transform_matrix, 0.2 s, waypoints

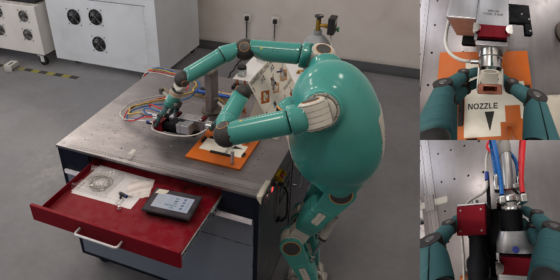R 721 -103 892, 42 1 -91, -28 -95 -14, 102, tips 0 -59 146, 12 61 146, -12 58 147. L 464 -68 898, 51 -14 -85, -27 -96 0, 31, tips 0 24 145, 12 -24 146, -12 -23 146. Base. Camera 29 1723 2002, 21 -82 -54, -97 -23 -3
right matrix: 0.860 -0.283 0.425 0.721 -0.316 -0.949 0.008 -0.103 0.401 -0.141 -0.905 0.892; gripper: 0.102; thumb: 0.000 -0.059 0.146; index: 0.012 0.061 0.146; middle: -0.012 0.058 0.147
left matrix: 0.816 -0.266 0.514 0.464 -0.224 -0.964 -0.142 -0.068 0.533 0.001 -0.846 0.898; gripper: 0.031; thumb: 0.000 0.024 0.145; index: 0.012 -0.024 0.146; middle: -0.012 -0.023 0.146
base: 0.000 0.000 0.000

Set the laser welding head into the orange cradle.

right matrix: 0.861 -0.277 0.427 0.720 -0.308 -0.951 0.004 -0.102 0.405 -0.135 -0.904 0.899; gripper: 0.087; thumb: 0.000 -0.033 0.146; index: 0.012 0.036 0.148; middle: -0.012 0.037 0.147
left matrix: 0.816 -0.265 0.513 0.462 -0.224 -0.964 -0.142 -0.068 0.533 0.000 -0.846 0.899; gripper: 0.016; thumb: 0.000 0.002 0.135; index: 0.012 -0.005 0.139; middle: -0.012 -0.005 0.140
base: -0.002 0.000 0.000
